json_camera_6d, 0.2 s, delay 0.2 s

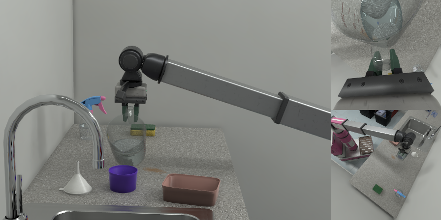R -108 20 1722, -3 96 29, -100 -4 4, 22. Camera 601, 3 -97 -23
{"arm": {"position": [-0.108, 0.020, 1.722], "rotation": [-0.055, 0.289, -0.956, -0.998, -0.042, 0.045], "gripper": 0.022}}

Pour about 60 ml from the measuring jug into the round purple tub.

{"arm": {"position": [-0.108, 0.015, 1.713], "rotation": [-0.057, 0.380, -0.923, -0.998, -0.037, 0.046], "gripper": 0.000}}
